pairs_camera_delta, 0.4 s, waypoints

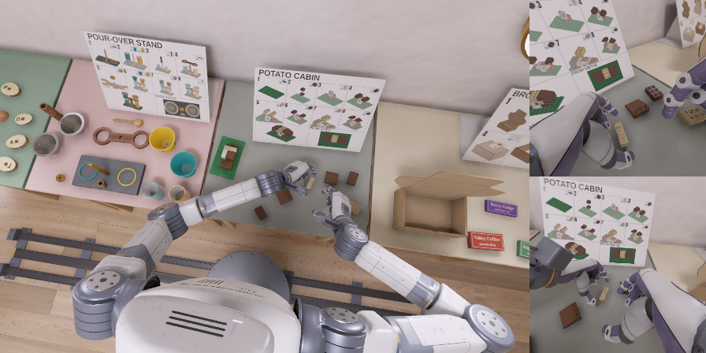R 181 83 982, -41 3 91, 46 -85 24, 39, tips 15 9 124, 15 84 125, 6 43 74, -10 40 66, -21 39 59. L 161 21 1081, 49 45 75, -43 87 -24, 46, tips 15 -5 124, 15 -88 125, 7 -44 74, -10 -40 66, -21 -39 60. Base. Camera 1904, 0 -27 -96

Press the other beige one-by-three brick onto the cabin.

R: position x=+0 y=+0 z=-1 thumb thumb_x=+0 thumb_y=+0 thumb_z=+0 index index_x=+0 index_y=+0 index_z=+1 middle middle_x=+0 middle_y=+0 middle_z=+0 ring ring_x=+0 ring_y=+0 ring_z=+0 little little_x=+0 little_y=+0 little_z=+0 | L: position x=+0 y=-1 z=+4 rotation rx=-0.1 ry=+0.1 rz=-0.1 grip=-1 thumb thumb_x=+0 thumb_y=-1 thumb_z=+0 index index_x=+0 index_y=+0 index_z=+0 middle middle_x=+0 middle_y=+0 middle_z=-1 ring ring_x=+0 ring_y=+0 ring_z=+0 little little_x=+0 little_y=+0 little_z=+0 | base forward=+0 left=+0 turn_left=+0.0
